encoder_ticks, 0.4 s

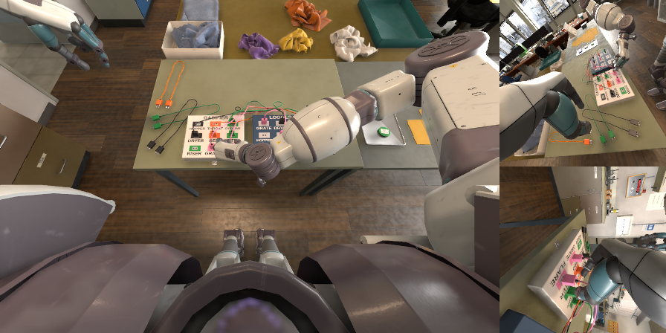R joints 84 30 -125 133 -14 -62 34, 429 79 101, 76 1 -65, -2 100 0, 14, tips 21 33 153, 23 83 155, 9 53 90. L joints 47 74 -25 100 110 -85 -55, 555 462 353, 0 1 -100, -26 96 1, 19, tips 21 -31 153, 22 -86 155, 9 -55 93. Torso joints 563. Base. Head 0 69. Camera 91 0 697, 36 0 -93, 0 -100 0
3001,2386,628,3562,1888,1339,2436,14,21,33,153,23,83,155,9,53,90,2581,2885,1761,3181,3295,1076,1426,19,21,-31,153,22,-86,155,9,-55,93,563,0,0,2048,2047,2829

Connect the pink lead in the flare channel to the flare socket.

3001,2387,629,3560,1888,1342,2436,6,21,39,153,24,74,155,8,54,93,2580,2885,1761,3181,3295,1077,1425,20,21,-30,154,22,-86,155,9,-55,93,563,0,0,2048,2047,2829
